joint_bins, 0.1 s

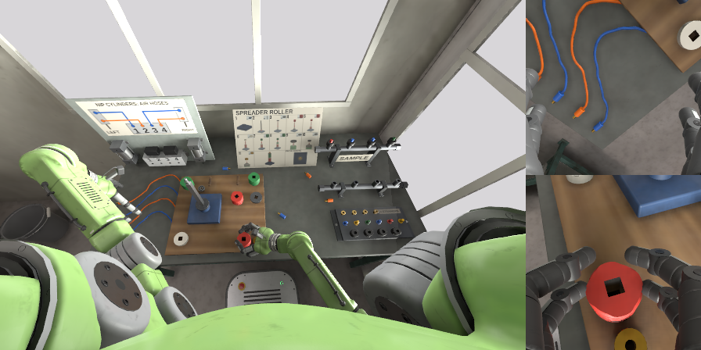R joints -26 -37 12 106 66 -55 35, 292 66 67, 28 78 -56, 94 -34 0, 24, tips 19 -22 145, 18 18 144, -18 33 147, -18 -32 147. L joints 42 -12 75 51 122 150 119, 406 471 222, 4 -5 -100, -75 -66 0, 126, tips 18 74 147, 18 -74 147, -18 -74 147, -18 74 147. Torso joints 808. Base. Camera 100 -3 840, 53 -4 -85, -7 -100 0

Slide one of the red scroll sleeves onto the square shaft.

128 128 129 129 127 127 130 74 128 120 131 128 141 133 128 140 133 128 116 133 128 128 128 128 128 128 128 255 128 128 128 128 128 128 128 128 128 128 128 128 128 128 128 128
